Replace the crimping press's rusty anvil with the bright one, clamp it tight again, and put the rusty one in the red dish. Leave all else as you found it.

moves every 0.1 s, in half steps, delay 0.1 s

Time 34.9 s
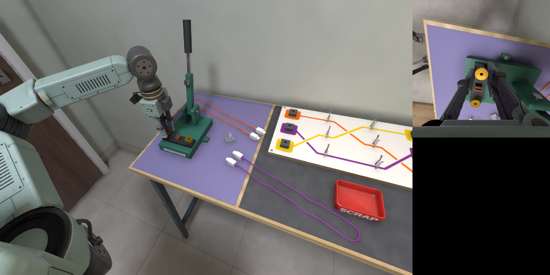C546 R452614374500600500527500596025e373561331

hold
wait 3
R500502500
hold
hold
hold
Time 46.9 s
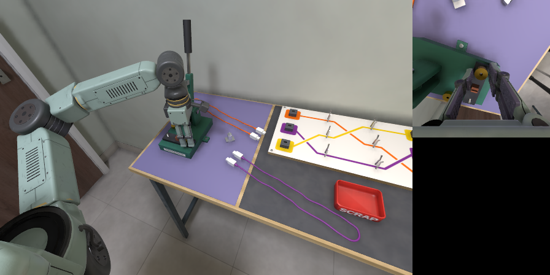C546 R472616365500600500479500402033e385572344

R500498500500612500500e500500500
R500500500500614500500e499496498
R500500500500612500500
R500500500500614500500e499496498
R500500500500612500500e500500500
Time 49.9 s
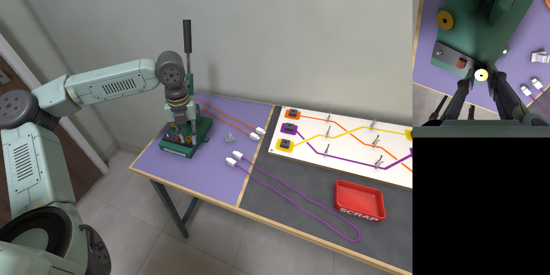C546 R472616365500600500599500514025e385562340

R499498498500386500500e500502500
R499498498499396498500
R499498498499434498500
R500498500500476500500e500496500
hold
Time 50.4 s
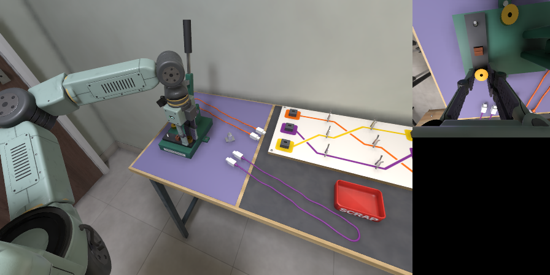C546 R472616365500600500550500586025e385560339

hold
R500498500500546500510
R500498500500594500508
R500498500500614500500
R500500500500614500500
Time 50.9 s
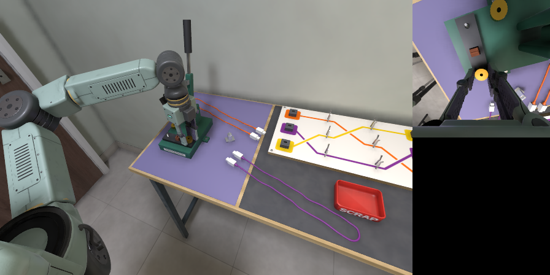C546 R472616365500600500574500568030e385564341

R500502500500612500500e504542516
R501500497500612500500e503526510
R500500500500614500500e504504503
R500500500501612502500
R500500500500610500500e500498500
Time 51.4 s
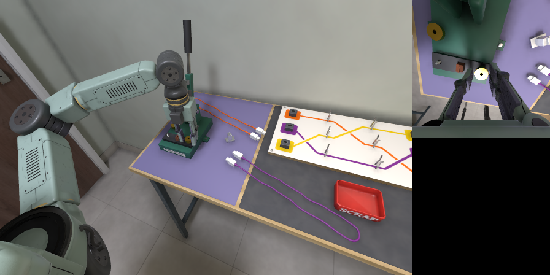C546 R472616365500600500595500469033e385571344

R500500500500614500500
R498500501500612500500e498492497
R500502500500614500500
R500500500500612500500e499496498
R502500499500612500500e499496498
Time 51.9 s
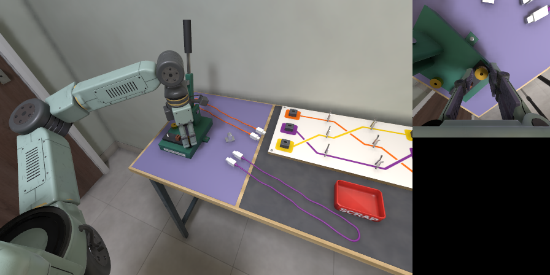C546 R472616365500600500521500402033e386572344

R500500500500614500500e500502500
R500500500500612500500e499498498
R500500500500612500500
R500500500500614500500e499494498
R500502500498614501500
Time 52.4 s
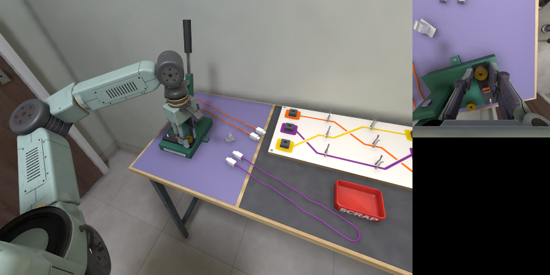C546 R472616365500600500426500432033e385572344

R500500500500612500500e499496498
R500500500500610500500e499496498
R500498500500612500500e500500500
R500500500500614500500e502496499
R500502500500600500467
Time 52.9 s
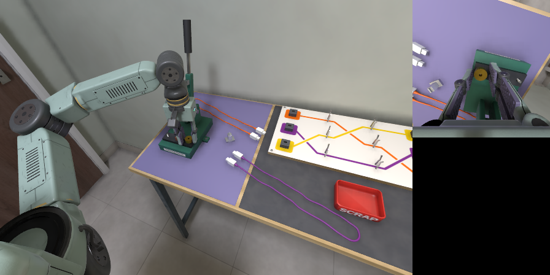C546 R472616365500600500404500530033e385572344

R500500500500520500500
R500500500500434500500
R498498501500394500500e497456483
R498498501500386500500
R498498501501386502500
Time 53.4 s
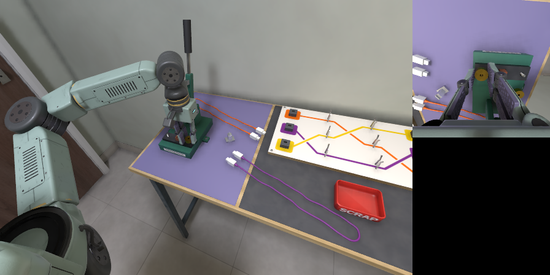C546 R472616364500600500404500527025e385568343

R498498501501386502500e501482493
R498498501500386500500e500490496
R497498502500388500500e501502502
R496498500500388500500e499498498
R496498500500384500500e501504502
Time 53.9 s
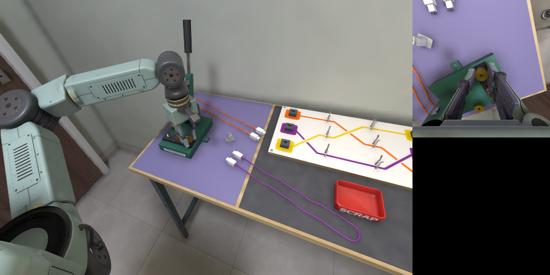C546 R472616365500600500427500431025e385563341

R497498499498384501500e501494497
R497498499498386501500e501504502
R497498499500388500500e499498498
R497498499498384501500e499506503
R497498499498384501500e502496499
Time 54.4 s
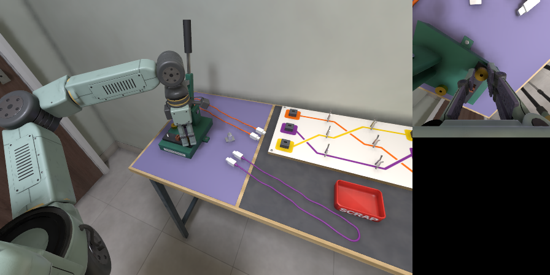C546 R472616365500600500523500403024e385563341

R496498497498386501500e499496498
R496496497500388500500e501494497
R497496499500384500500e500500500
R499496498500386500500e499498498
R499496498500386500500e500500500
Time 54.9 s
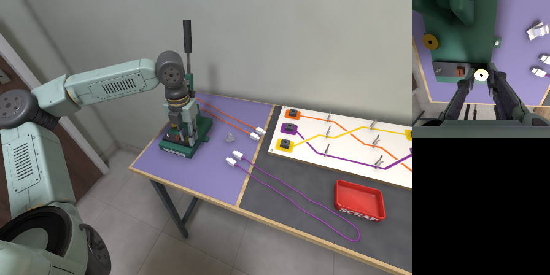C546 R472616365500600500596500472024e385562341

R499496498500384500500e499498498
R499496498500388500500e500500500
R499496498500386500500e499498498
R499496498500394500500
R500496500500434500500
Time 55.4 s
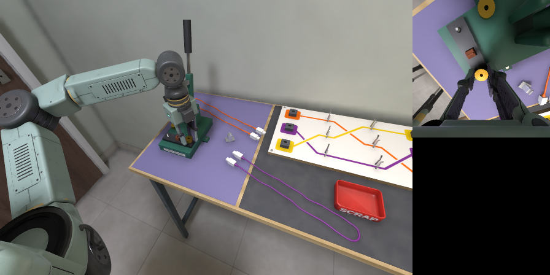C546 R472616365500600500571500570024e385562340

hold
hold
hold
hold
R500496500500546500510
R500496500500592500508
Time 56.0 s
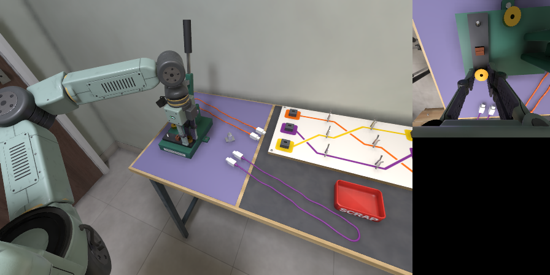C546 R472616365500600500548500587024e385559339

R500496500499610498500e497546520
R499498498500612500500
R499504498500612500500
R500502500500612500500
R500500500500614500500e502510503
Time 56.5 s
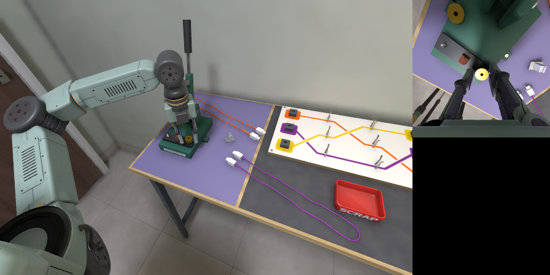C546 R472615365500600500598500521033e385570343

R500500500500614500500
R500500500501610502500e502494499
R500500500500612500500e502496499
R500500500500614500500e499496498
R500500500500612500500e500500500
